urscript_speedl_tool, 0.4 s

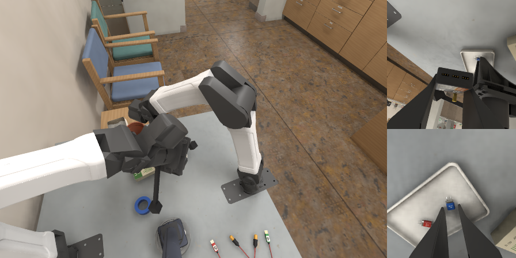R -77 622 370, -1 100 0, -36 0 -93, 20. L -51 505 249, 32 80 51, -92 13 38, 39. Camera 638, 0 79 61, 100 0 0

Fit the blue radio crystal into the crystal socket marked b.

speedl(in_tool([-0.002, 0.002, -0.001, 0.00, 0.00, -0.01]), a=5) # right
rq_move(207) # right
speedl(in_tool([0.000, 0.000, 0.000, 0.00, 0.00, 0.00]), a=5) # left
rq_move(156) # left
